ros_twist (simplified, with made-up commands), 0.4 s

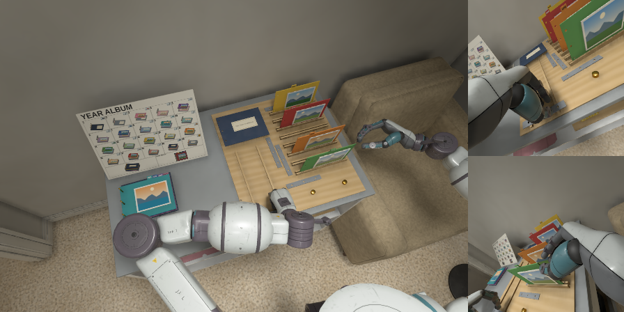R 718 -352 156, -7 95 -31, 100 8 1, 13, tips 21 41 153, 30 74 155, 6 74 154. L 560 12 58, 1 -1 -100, -100 -9 -1, 12, tips 22 -42 153, 30 -74 154, 6 -75 155. Base. Camera 320 239 1080, 43 -9 -90, -22 -98 0

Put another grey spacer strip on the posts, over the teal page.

right_twist: {linear: {x: -0.013, y: 0.080, z: -0.022}, angular: {x: 0.00, y: 0.00, z: 0.00}}
right_gripper: {position: 0.013}
right_thumb: {thumb_x: 0.000, thumb_y: 0.000, thumb_z: 0.000}
right_index: {index_x: 0.000, index_y: 0.000, index_z: 0.000}
right_middle: {middle_x: 0.000, middle_y: 0.000, middle_z: 0.000}
left_twist: {linear: {x: -0.002, y: 0.001, z: -0.040}, angular: {x: 0.00, y: 0.00, z: 0.00}}
left_gripper: {position: 0.012}
left_thumb: {thumb_x: 0.000, thumb_y: 0.000, thumb_z: 0.000}
left_index: {index_x: 0.000, index_y: 0.000, index_z: 0.000}
left_middle: {middle_x: 0.000, middle_y: 0.000, middle_z: 0.000}
cmd_vel: {linear: {x: 0.000, y: 0.000}, angular: {z: 0.000}}
